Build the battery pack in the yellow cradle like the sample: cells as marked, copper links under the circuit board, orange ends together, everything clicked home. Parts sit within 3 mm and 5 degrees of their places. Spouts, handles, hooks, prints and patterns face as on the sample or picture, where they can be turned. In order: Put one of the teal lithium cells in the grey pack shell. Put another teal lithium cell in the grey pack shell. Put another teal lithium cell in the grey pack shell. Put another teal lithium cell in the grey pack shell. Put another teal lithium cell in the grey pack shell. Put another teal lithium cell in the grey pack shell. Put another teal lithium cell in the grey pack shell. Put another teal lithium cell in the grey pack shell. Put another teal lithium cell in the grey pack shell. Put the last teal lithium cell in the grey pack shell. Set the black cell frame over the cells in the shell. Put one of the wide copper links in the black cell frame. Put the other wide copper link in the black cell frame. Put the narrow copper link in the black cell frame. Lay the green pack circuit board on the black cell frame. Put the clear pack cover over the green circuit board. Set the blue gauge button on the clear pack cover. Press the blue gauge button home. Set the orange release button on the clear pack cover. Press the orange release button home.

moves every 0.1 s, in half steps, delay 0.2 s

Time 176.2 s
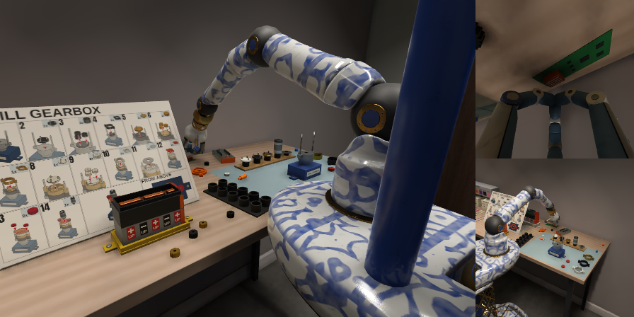C518 R445578503463581545416450520000t500492632i506503633m494504632e513483420

hold
hold
R500498500
hold
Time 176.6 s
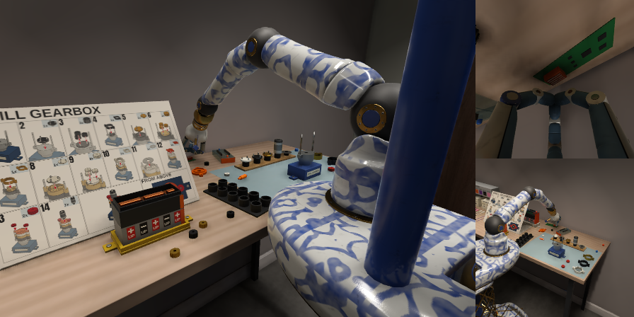C518 R446578504464581546417449524000t500492632i506503633m493504632e512484420

hold
Rt500503502i497499500m502498500
hold
Rt500503502i497499500m503498500
Rt500503502i497498500m503498500
Rt500503502i497498500m503498500
Rt500504502i497498500m503498500
Rt500505500i497498500m503498500
Rt500504500i497498500m503498500
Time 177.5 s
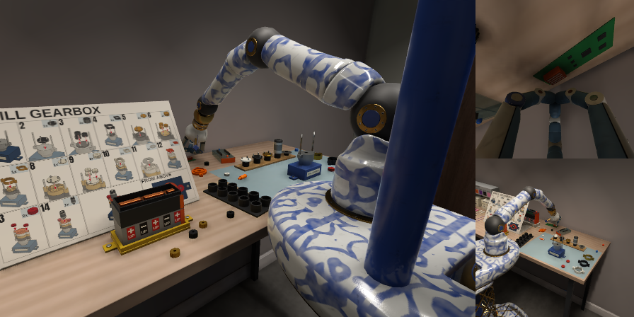C518 R446578504464581546417449524000t500494638i507505637m493505636e512484420

Ri497497500m503497500
Ri498497500m502497500
Ri498497500m502497500
Rt500503499i497497500m503497500
Rt500498500i500499501m501498500
Rt500497502i501499501m501498501
Rt500496503i501499501m500499501
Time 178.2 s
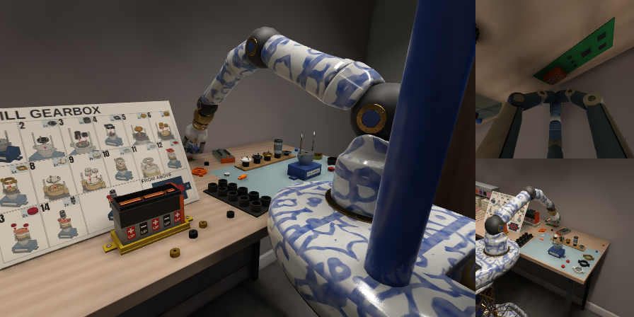C518 R446578504464581546417449524000t500494640i507505641m493505640e512484420

Rt500497504i501500502
Rt500496504m499500502
Rt500496503i501501502
Ri502501502
Rt500499501i502501502m499501502
Ri502501502m498501502
Rm498501502
Rm498501502
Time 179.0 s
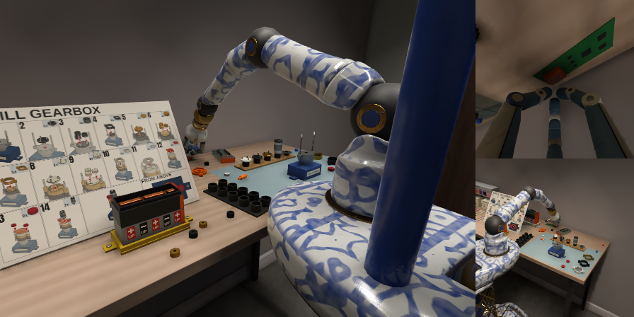C518 R446578504464581546417449524009t500486647i511506646m490505645e512484420

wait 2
R497502503
R496506506
R496514506
R499520503
R502514493501502502500
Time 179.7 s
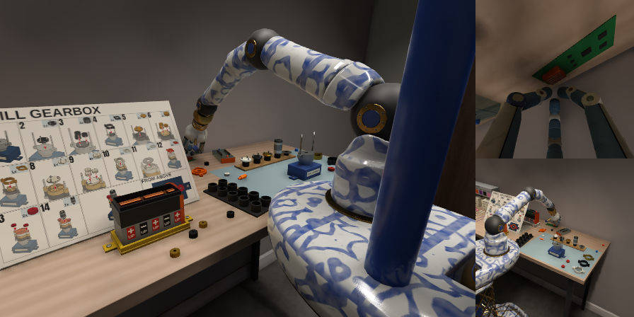C518 R445579505464581546417449524011t500487647i512507647m488507647e512485421

R503506481501506502500
R507500474500508500500
R506500472500510500500
R506502472500512500500t500499500
